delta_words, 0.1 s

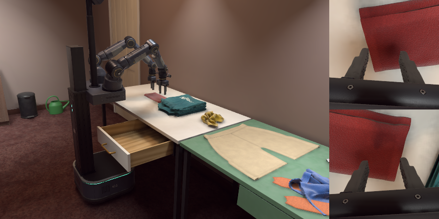R -6 630 2229, 2 100 0, 73 -1 -68, 50. L -106 631 2403, 1 100 2, 26 2 -96, 49. Base. Camera 1491, 1 33 94, 100 -2 0

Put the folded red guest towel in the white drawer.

R left 1 near 3 cw 6 tipleft 1 close 4 L left 3 tipnear 1 ccw 7 close 3
